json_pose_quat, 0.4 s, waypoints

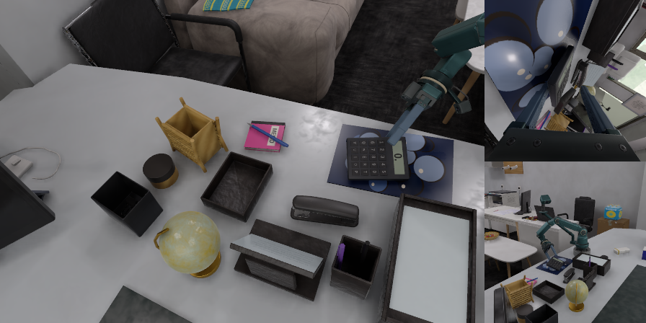R 285 -97 57, 41 79 -45, -16 55 82, 63. Camera 318 453 682, 35 -51 -78, -92 -37 -17
{"arm": {"position": [0.285, -0.097, 0.057], "rotation": [0.225, 0.030, 0.852, 0.472], "gripper": 0.063}}

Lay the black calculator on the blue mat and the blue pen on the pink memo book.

{"arm": {"position": [0.276, -0.128, 0.049], "rotation": [0.227, 0.028, 0.852, 0.471], "gripper": 0.062}}
